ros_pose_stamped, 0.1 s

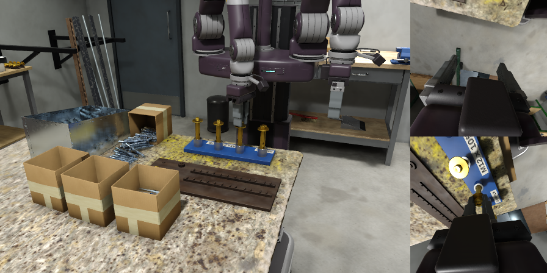R 345 30 126, 0 0 -100, -95 30 0, 18. L 388 305 214, 0 0 -100, -100 0 0, 94. Base. Camera 1328 311 509, -85 -35 -39, -37 93 -2
right_pose: {position: {x: 0.3453, y: 0.0296, z: 0.1261}, orientation: {x: -0.592, y: 0.806, z: 0.000, w: 0.003}}
right_gripper: {position: 0.0184}
left_pose: {position: {x: 0.3884, y: 0.3051, z: 0.2145}, orientation: {x: -0.709, y: 0.705, z: -0.001, w: 0.000}}
left_gripper: {position: 0.0938}
base: {forward: 0.0000, left: 0.0000, turn_left: 0.000}

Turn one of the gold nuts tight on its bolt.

right_pose: {position: {x: 0.3453, y: 0.0305, z: 0.1264}, orientation: {x: -0.427, y: 0.904, z: 0.003, w: 0.004}}
right_gripper: {position: 0.0294}
left_pose: {position: {x: 0.3885, y: 0.3052, z: 0.2144}, orientation: {x: -0.709, y: 0.705, z: -0.001, w: 0.000}}
base: {forward: 0.0000, left: -0.0001, turn_left: 0.000}
